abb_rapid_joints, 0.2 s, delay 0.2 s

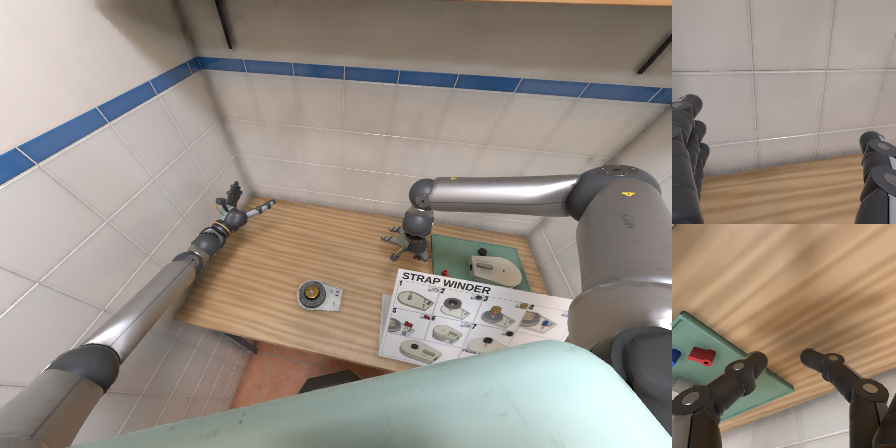R joints 82 52 -108 105 -73 -27 111, 494 -345 100, 16 -24 -96, 84 55 0, 27, tips 0 -23 145, 23 103 129, 0 22 147, -23 103 129. L joints 30 33 -45 68 1 22 130, 763 172 204, 81 -58 3, -58 -81 -6, 126, tips 0 76 145, 23 -74 147, 0 -74 147, -23 -74 147. Torso joints 865. Camera 131 -14 766, 62 -11 -77, -18 -98 0
T_ROB_R: MoveAbsJ [81.7,51.7,-108.5,105.1,-72.8,-27.1,110.7], vmax, fine, tool0;
T_ROB_R: g_MoveTo 26.9;
T_ROB_R: Set_thumb [0.0,-23.1,144.5];
T_ROB_R: Set_index [23.0,102.8,128.9];
T_ROB_R: Set_middle [0.0,21.6,146.8];
T_ROB_R: Set_ring [-23.0,102.7,128.7];
T_ROB_L: MoveAbsJ [30.1,33.0,-44.6,68.1,0.7,21.6,130.3], vmax, fine, tool0;
T_ROB_L: g_MoveTo 126.1;
T_ROB_L: Set_thumb [0.0,75.7,144.9];
T_ROB_L: Set_index [23.0,-74.0,146.6];
T_ROB_L: Set_middle [0.0,-74.0,146.6];
T_ROB_L: Set_ring [-23.0,-74.0,146.6];
Set_torso [864.6];

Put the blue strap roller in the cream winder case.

T_ROB_R: MoveAbsJ [79.6,65.3,-108.3,108.7,-71.0,-26.9,113.8], vmax, fine, tool0;
T_ROB_R: g_MoveTo 27.3;
T_ROB_R: Set_thumb [0.0,-23.5,144.6];
T_ROB_R: Set_index [23.0,103.6,128.4];
T_ROB_R: Set_middle [0.0,21.5,146.1];
T_ROB_L: MoveAbsJ [30.1,33.0,-44.6,68.0,0.7,21.6,130.3], vmax, fine, tool0;
T_ROB_L: Set_thumb [0.0,75.8,144.9];
T_ROB_L: Set_index [23.0,-74.1,146.5];
T_ROB_L: Set_middle [0.0,-74.1,146.5];
T_ROB_L: Set_ring [-23.0,-74.1,146.5];
